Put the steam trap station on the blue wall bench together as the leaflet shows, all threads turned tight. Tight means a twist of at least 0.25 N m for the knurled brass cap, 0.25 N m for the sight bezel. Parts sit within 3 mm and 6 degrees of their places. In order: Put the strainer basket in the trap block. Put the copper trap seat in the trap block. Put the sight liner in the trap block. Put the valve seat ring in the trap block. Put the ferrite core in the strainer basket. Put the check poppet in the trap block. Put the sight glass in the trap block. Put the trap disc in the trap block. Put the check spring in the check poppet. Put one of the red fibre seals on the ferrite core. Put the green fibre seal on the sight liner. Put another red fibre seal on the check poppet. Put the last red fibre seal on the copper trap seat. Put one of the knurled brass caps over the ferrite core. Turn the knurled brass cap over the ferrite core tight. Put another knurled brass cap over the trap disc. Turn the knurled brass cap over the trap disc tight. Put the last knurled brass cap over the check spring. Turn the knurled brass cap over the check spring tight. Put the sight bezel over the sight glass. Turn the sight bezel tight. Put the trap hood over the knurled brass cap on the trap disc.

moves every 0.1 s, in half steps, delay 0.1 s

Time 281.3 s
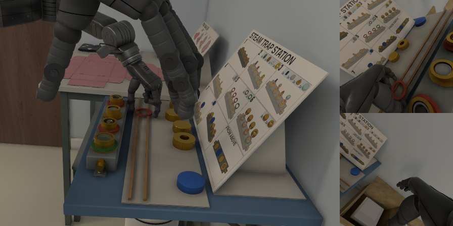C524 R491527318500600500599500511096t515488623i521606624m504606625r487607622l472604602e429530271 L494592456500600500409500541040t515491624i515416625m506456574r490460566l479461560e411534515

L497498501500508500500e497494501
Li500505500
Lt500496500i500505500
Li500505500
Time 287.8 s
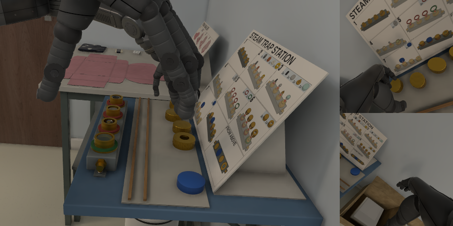C524 R491527318500600500599500511096t515488623i521606624m504606625r487607622l472604602e429530271 L515582471499600499402499479039t515491625i515416625m506456574r490459565l478461560e422529506

L532516531501492498500e518504485
L512508514e509500492
L503500505
hold
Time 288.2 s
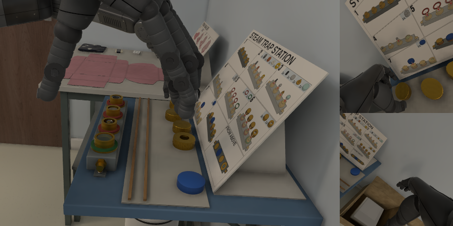C524 R491527318500600500599500511096t515488623i521606624m504606625r487607622l472604602e429530271 L519585475500600500403500476039t515491625i515416625m506456574r490460566l478461560e424529504

hold
hold
L498514499
L498528499
L498534499
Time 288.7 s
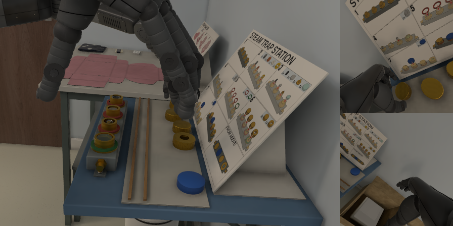C524 R491526318500600500599500511096t515488623i521606624m504606625r487607622l472604602e429530271 L519587475500600500403500476039t515491625i515416625m506456574r490460566l478461560e424531504

L499524502
L497512501
L497504501
hold
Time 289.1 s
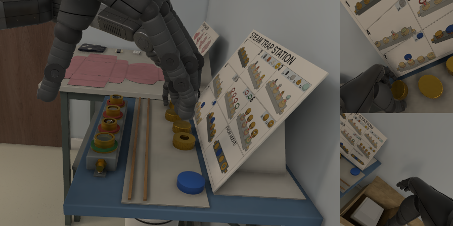C524 R491527318500600500599500511096t515488623i521606624m504606625r487607622l472604602e429530271 L519591475500600500403500476039t515491625i515416625m506456574r490460566l478461560e424532504

hold
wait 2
L498498499500496500500t500498500i500503500
L498498499500494500500t500496500i500505500
L498496499500494500500i500505500
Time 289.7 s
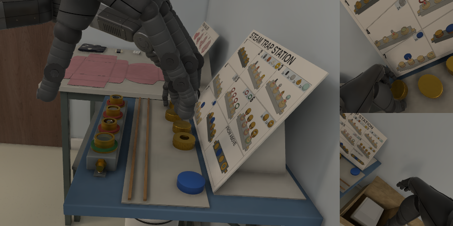C524 R491527318500600500599500511096t515488623i521606624m504606625r487607622l472604602e429530271 L519592475500600500403500474037t515490625i515418625m506456574r490460566l478461560e425532504

L497496501t500496500i500505500
Lt500497500i500505500
Lt500496500i500505500
Lt500496500i501500500
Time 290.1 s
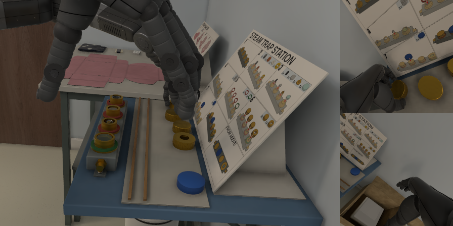C524 R491527318500600500599500511096t515488623i521606624m504606625r487607622l472604602e429530271 L519591475500600500404500472030t515485625i515424625m506456574r490460566l478461560e425532504

Lt500496500i500499500
Li500504500
Lt501491499i501511499m500500498r500500498l501499498
Lt501485497i502517497m500500497r500500497
L498496499t501483496i502518496m500500497r500500497l501499497
L490480497500504500500t501481496i502519496m500500497r500500497
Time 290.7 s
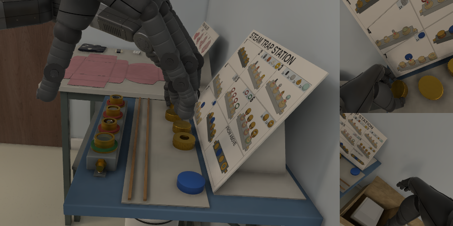C524 R491527318500600500599500511096t515488623i521606624m504606625r487607622l472604602e429530271 L519591475500600500404500472026t515482625i515426625m506456572r490460564l479460558e425532504

L482464492m500500497r500500497l500500498
L467456485500484500500m500500497r500500497l500500498
L455462477500456500500m500500497r500500497l500500498e500470494
L448470473500432500500e513462479
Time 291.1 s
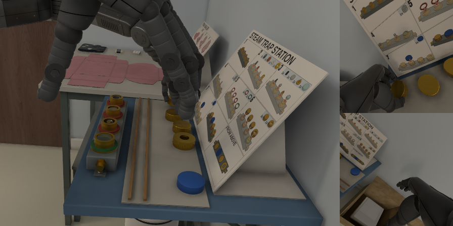C524 R491526318500600500599500511096t515488623i521606624m504606625r487607622l472604602e429530271 L515586473500600500406500467025t515481624i515426625m506456568r490460560l479460555e423529505

L446474472500418500500m500500497r500499497l500499498
L446478472502412501500
L446476472502410501500
L444476471499412502500m500499498r500499499l500499498e539482450
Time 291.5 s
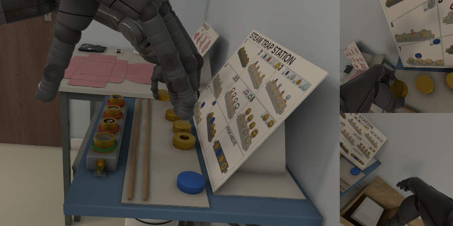C524 R491527318500600500599500511096t515488623i521606624m504606625r487607622l472604602e429530271 L505581468500600500437500422025t515481624i515426625m506456565r490459557l478459553e428523498

Re499498497 L442478471499410502500e535472444
L442480471499410502500e529450436
L444482471501410503500r499499499e523438430
L443480473501410503500e515438433
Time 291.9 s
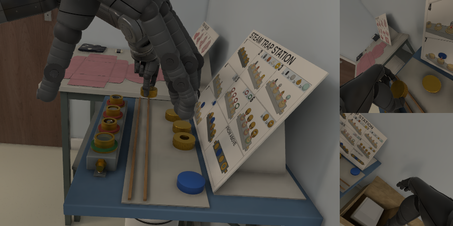C524 R491527318500600500599500511096t515488623i521606624m504606625r487607622l472604602e429530271 L494578462500600499493499400026t515482624i515426625m506455563r490458556l478458551e433515487

L442482473501410503500e511450440
L442482473499410502500e506456447
L442484473499414502500e500464462
L444490471499434502500e491448455
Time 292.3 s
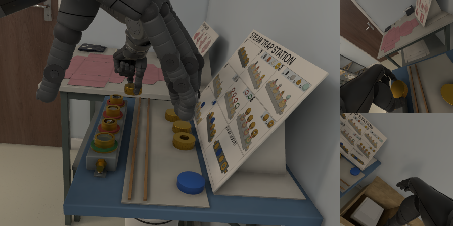C524 R491527318500600500599500511096t515488623i521606624m504606625r487607622l472604602e429530271 L483575457500600500552500414026t515481624i515426625m506455563r490458556l478458551e434506477

L447498475499456502500e482428439
L465506485500476500500e485444449
L483510494e495480475
L496512501e501502496
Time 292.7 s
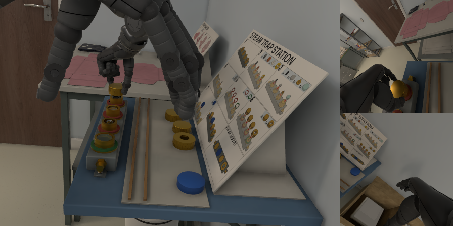C524 R491526317500600500599500511096t515488623i521606624m504606625r487607622l472604602e429530271 L474575452500600500573500432026t515481624i515426625m506455563r490458556l478458551e432496469

hold
hold
L497496501
hold
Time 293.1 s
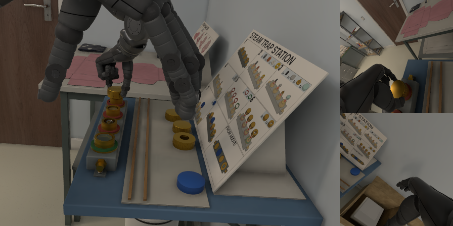C524 R492527318500600500599500511096t515488623i521606624m504606625r487607622l472604602e429530271 L474577452500600500573500432026t515481624i515426625m506455563r490458556l478458551e432496469

L497498501
L499500504
L499504504
L499506504
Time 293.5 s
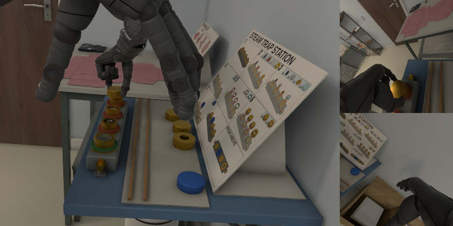C524 R491527318500600500599500511096t515488623i521606624m504606625r487607622l472604602e429530271 L474577452500600500573500432026t515481624i515426625m506455563r490458556l478458551e432497469

L497508501
L497508501
L497508501e502500494
L497508503e502500492
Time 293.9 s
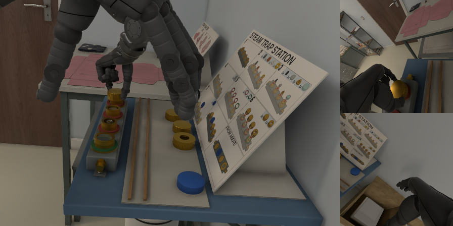C524 R491527318500600500599500511096t515488623i521606624m504606625r487607622l472604602e429530271 L474579452500600500573500432026t515481624i515426625m506455563r490458556l478458551e433497468

L497508501e502500494
L497510501e503504497
L497506501e503502497
hold
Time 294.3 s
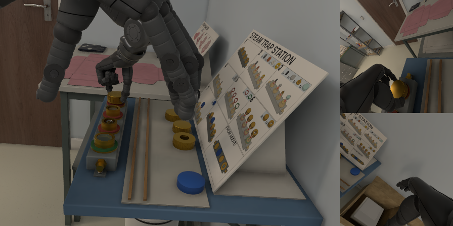C524 R491527318500600500599500511096t515488623i521606624m504606625r487607622l472604602e429530271 L474581453500600500573500432026t515482624i515426625m506455563r490458556l478458551e433497467

L497498501
hold
L497498501
hold
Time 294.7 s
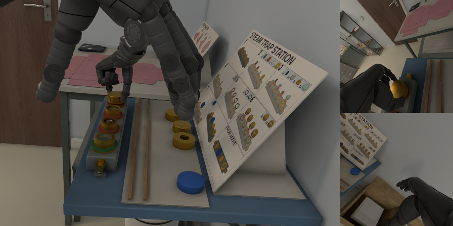C524 R491527318500600500599500511096t515488623i521606624m504606625r487607622l472604602e429530271 L474581453500600500573500432026t515482624i515426625m506455563r490458556l478458551e433497467

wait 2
L497498501498546499500
L495500503498592499500e481488527
L495500503500616500500e476498555
L497500501500618500500e476518581
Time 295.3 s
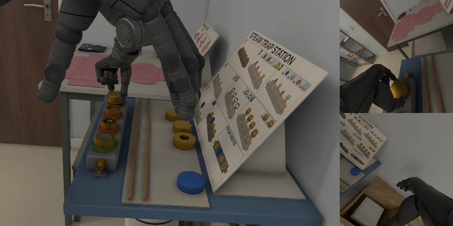C524 R491527317500600500599500511096t515488623i521606624m504606625r487607622l472604602e429530271 L474581453499600500542500409026t516482624i515426625m506455563r490458556l478458551e430496473

L497500501498620499500e470528593
L497500501499622497500e461536601
L497500501499622497500e452544604
L497498501498620499500
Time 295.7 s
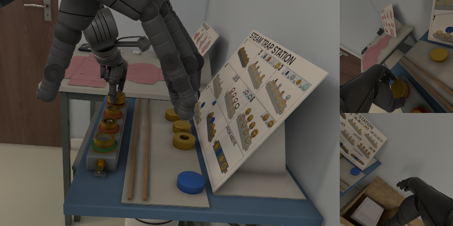C524 R491527318500600500599500511096t515488623i521606624m504606625r487607622l472604602e429530271 L474581453500600500461500408026t517482624i515426625m506455563r490458556l478458551e423502492

L496500501498620499500
L496500501498620499500e420558598
L496500501501616498500
L495500503499612497500t499483497r500499500
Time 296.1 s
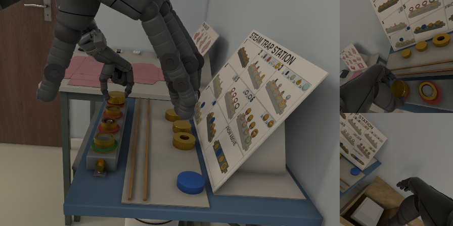C524 R491526318500600500599500511096t515488623i521606624m504606625r487607622l472604602e429530271 L474581452499600500406499465026t516481624i515425625m506455563r490458556l478458551e408512511

L496500501498602499500
L495500503497592501500
L497500503500586500500e470522520
L497500501498582499500
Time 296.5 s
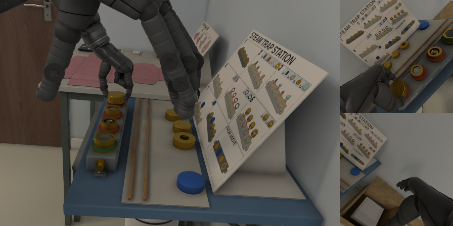C524 R491527318500600500599500511096t515488623i521606624m504606625r487607622l472604602e429530271 L474581452500600500405500532025t515480624i515425626m506455563r490457556l478458551e398519518

L497500501498580499500e501544511
L497500501497580501500e513564511
Re501500498 L497500503499586502500e529574501
L497500503500594500500e545570489
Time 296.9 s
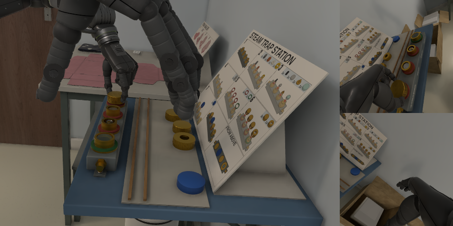C524 R491526318500600500599500511096t515488623i521606624m504606625r487607622l472604602e429530271 L474581452500600500437500578026t515481625i515425626m506455563r490457556l478458551e400530520

L497500503500602500500
L497500501500612500500
L497500501500594500500
L497498501500554500500
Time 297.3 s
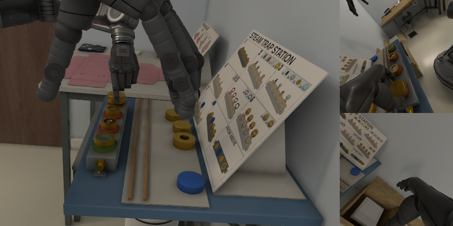C524 R491527318500600500599500511096t515488623i521606624m504606625r487607622l472604602e429530271 L474581452500600500503500600026t515481625i515425626m506455563r490457556l478458551e413537514

hold
L497500501500502500500
hold
Lt500487498i502515497
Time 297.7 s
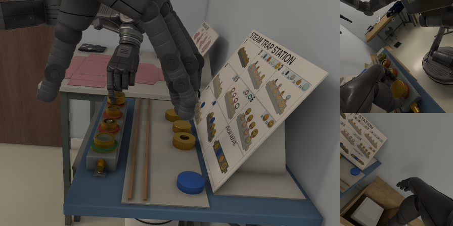C524 R491527318500600500599500511096t515488623i521606624m504606625r487607622l472604602e429530270 L474581453500600499517501599026t514481625i515425626m506455563r490457556l478458551e415537513

L497500501502496501500t500496499i501505499
L497500501502492501500t500501500i500499500
Lt500501500i500499500
L497500501500490500500t501501500i500498500
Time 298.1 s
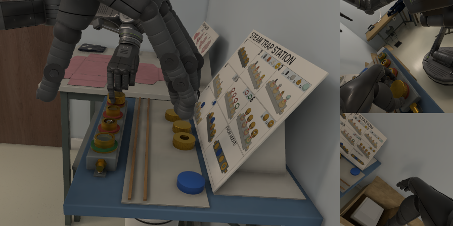C524 R491527318500600500599500511096t515488623i521606624m504606625r487607622l472604602e429530271 L474581453499600500513500599028t514482624i515423625m506455563r490457556l478458551e414537513

L499498502501454498500t501502500i500498500e466492521
L499498502501414498500t501506500i500495500m500500502r500501501l500501501
L497496501499394497500i500495500m500501506r500500503
L496498501498396499500m500500506r500501504l501502505e438482530
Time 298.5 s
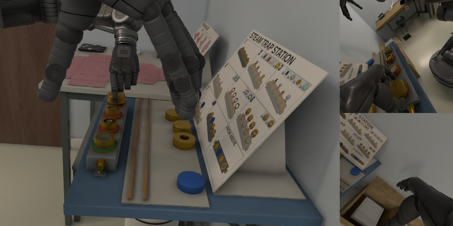C524 R491526318500600500599500511096t515488623i521606624m504606625r487607622l472604602e429529270 L474581453500600501475499597034t515486625i515419625m506455564r490457557l478459551e405536519

L498496499498402499500t500501500i500499500m500500506r500503505l501501504
L499496497498408499500i500501500m500500505r500502506l501502504
L499496497500412500500m500501504l501501503
L498496499500412500500r500499503
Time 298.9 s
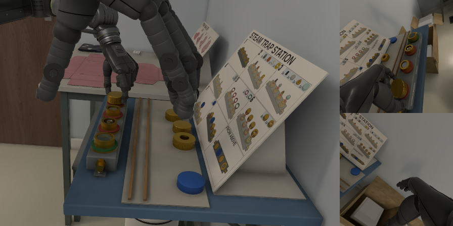C524 R491527318500600500599500511096t515488623i521606624m504606625r487607622l472604602e429530271 L474581453499600500421500561037t515489625i515418625m506456572r490460563l479461556e398532521

L498498499500408500500m500500501r500500502l500500502
L498498499501406498500
L501498498501396498500
L500498500500390500500l500499501
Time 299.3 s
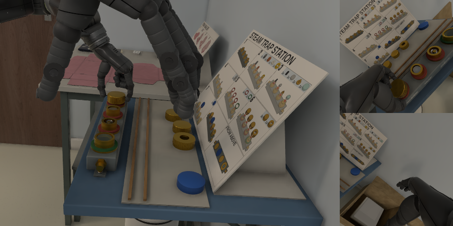C524 R491526318500600500599500511096t515488623i521606624m504606625r487607622l472604602e429530271 L474581453500600500400500503036t515489625i515418625m506456574r490460566l479461559e405529518

L500498500500384500500e594472436
L500498500501380503500
Re501500498 L498498499501380503500e592460412
L496500499501382503500e575438404
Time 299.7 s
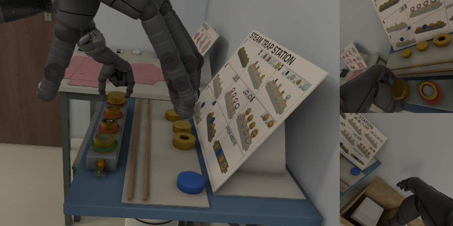C524 R491527318500600500599500511096t515488623i521606624m504606625r487607622l472604602e429530271 L474581453500600499429499430036t515489625i515418625m506456574r490460566l478461560e422524504

L497496501503382503500e556410398
L497498501501380503500e545414395
L497494501501378503500e533432405
L497496501500386500500e527466429
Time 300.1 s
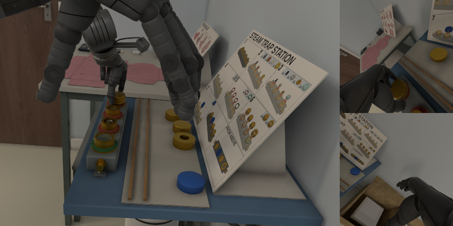C524 R491527318500600500599500511096t515488623i521606624m504606625r487607622l472604602e429530271 L474582453500600499502499400036t515489625i515418625m506456574r490460566l478461560e431508485

L497496501500406500500e520486452
L497500501499424502500e512470445
L497498501499432502500e501440418
L497494501500450500500e496440421
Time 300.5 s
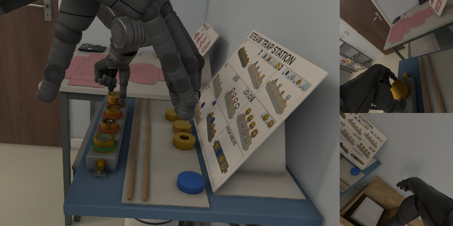C524 R492527318500600500599500511096t515488623i521606624m504606625r487607622l472604602e429530271 L474582453500600500561500421036t515489625i515418625m506456574r490460566l478461560e433501473

hold
L497498501498494499500
hold
hold
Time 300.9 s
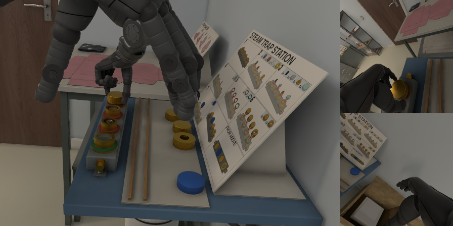C524 R491527317500600500599500511096t515488623i521606624m504606625r487607622l472604602e429530271 L474581452500600500573500432036t515489625i515418625m506456574r490460566l478461560e433497468

hold
hold
hold
hold
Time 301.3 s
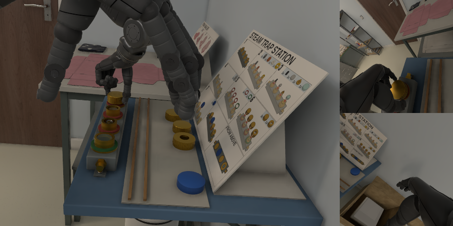C524 R491527318500600500599500511096t515488623i521606624m504606625r487607622l472604602e429530271 L474581452500600500573500432036t515489625i515418625m506456574r490460566l478461560e433497468

L497498501
hold
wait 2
L496498499500504500500t500495500i500505500
L496498499500508500500
